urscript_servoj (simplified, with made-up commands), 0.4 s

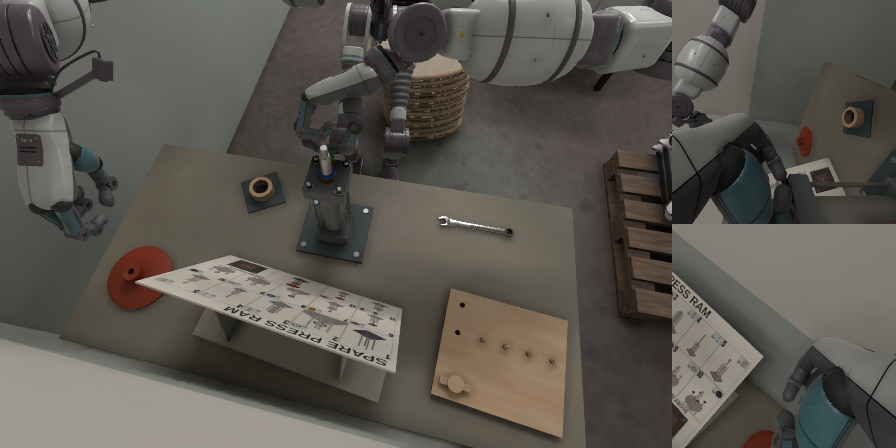R joints 147 55 -93 87 84 -73 29, 871 -353 303, 0 0 -100, 100 8 0, 4, tips 24 41 134, 27 76 136, 9 55 92. L joints 137 47 -86 127 68 -44 -11, 674 -38 250, 69 -12 -71, 6 99 -11, 0, tips 25 -43 133, 27 -70 136, 9 -54 93. Torso joints 284. Base. Camera 1070 88 789, -42 -13 -90, -16 98 -6
right: servoj([2.5719, 0.9605, -1.6175, 1.5126, 1.4636, -1.2687, 0.5011])
right: rq_move(246)
right: set_thumb([0.024, 0.041, 0.134])
right: set_index([0.027, 0.076, 0.136])
right: set_middle([0.009, 0.055, 0.092])
left: servoj([2.3919, 0.8134, -1.4948, 2.2237, 1.1825, -0.7742, -0.1916])
left: rq_move(255)
left: set_thumb([0.025, -0.043, 0.133])
left: set_index([0.027, -0.070, 0.136])
left: set_middle([0.009, -0.054, 0.093])
set_torso([0.284])
set_base([0.000, 0.000, 0.0000])

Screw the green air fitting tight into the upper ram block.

right: servoj([2.5701, 0.9585, -1.6178, 1.5099, 1.4635, -1.2677, 0.5004])
right: set_thumb([0.023, 0.040, 0.133])
left: servoj([2.4018, 0.8959, -1.5101, 2.2347, 1.2513, -0.7358, -0.2800])
left: set_thumb([0.024, -0.049, 0.133])
left: set_index([0.027, -0.065, 0.136])
set_base([0.000, 0.000, -0.0004])
